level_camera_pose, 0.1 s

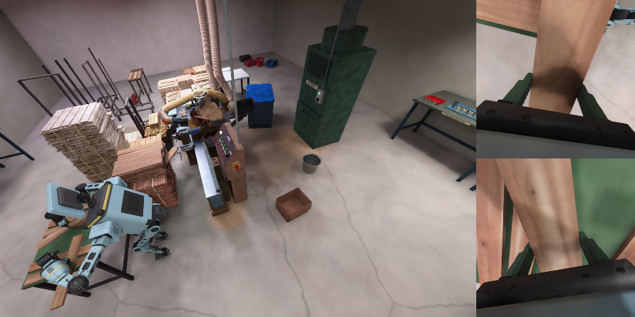R -1761 1549 736, 0 100 0, 75 0 -66, 76. L -1450 1478 359, 0 100 0, 95 0 32, 76. Base. Camera 1660, -6 71 70, 100 8 0
R060887434500600500575500434076 L138870340500600500595500532076 B500500500

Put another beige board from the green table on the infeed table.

R061885439500600500584500446066 L138869340500600500595500532066
